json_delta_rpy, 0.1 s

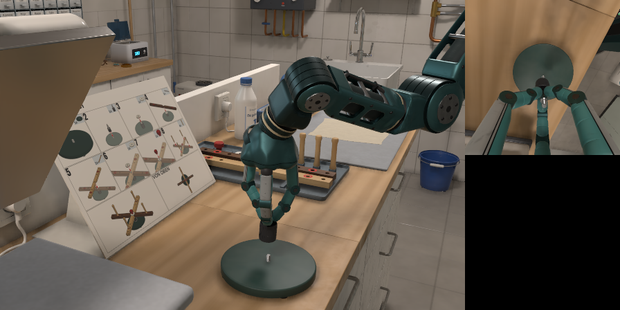R 242 487 112, -2 0 -100, -99 -16 2, 6, tips 0 -9 151, 10 6 152, -11 6 152. Base. Camera -286 1013 481, 72 -61 -33, -64 -77 1

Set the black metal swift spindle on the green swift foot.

{"arm": {"position": {"x": -0.6, "y": -0.1, "z": -9.4}, "rotation": {"roll": 0.0, "pitch": 0.6, "yaw": 0.0}, "grip": 0.00}}
